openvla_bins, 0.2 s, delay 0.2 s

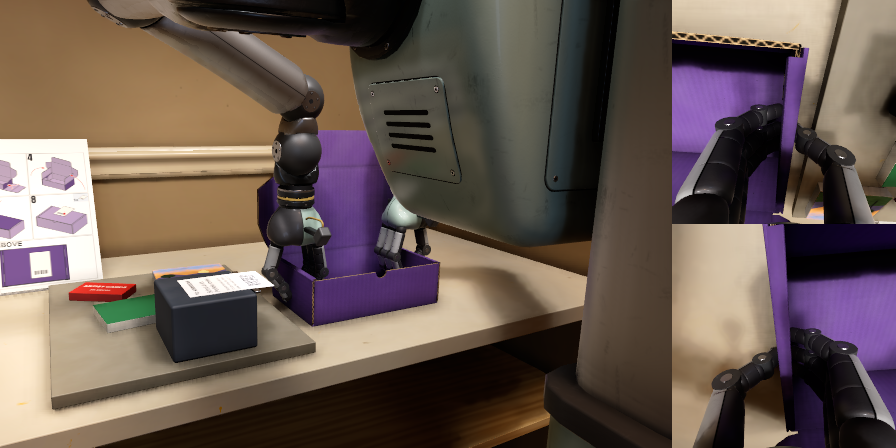R 131 89 1002, -3 98 19, -87 7 -49, 3, tips 0 -9 142, 23 12 146, 0 12 146, -23 12 146. L -71 111 871, -4 97 24, -87 8 -48, 3, tips 0 12 144, 23 -9 146, 0 -9 146, -23 -9 147. Base. Camera 321, 2 -98 -20

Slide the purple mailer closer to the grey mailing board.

128 128 128 128 128 128 12 128 123 130 128 132 128 128 132 128 128 132 128 128 128 128 128 128 128 11 128 134 131 128 124 129 128 123 129 128 123 129 128 128 128
